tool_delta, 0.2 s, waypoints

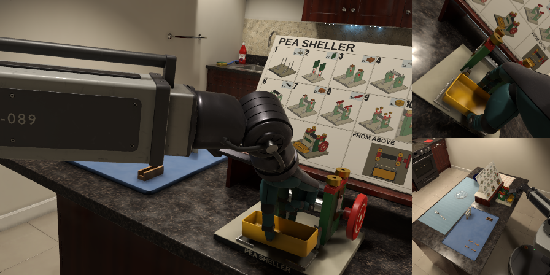R 149 320 579, 7 100 -2, 59 -2 81, 49, tips 15 14 122, 24 78 123, 7 78 123, -8 29 71, -16 29 62. Base. Camera 381, 2 29 96, 100 -7 0

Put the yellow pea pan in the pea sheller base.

R501500502500499500485t501514497i499492499m500492498r500500498l501501502 B500500500
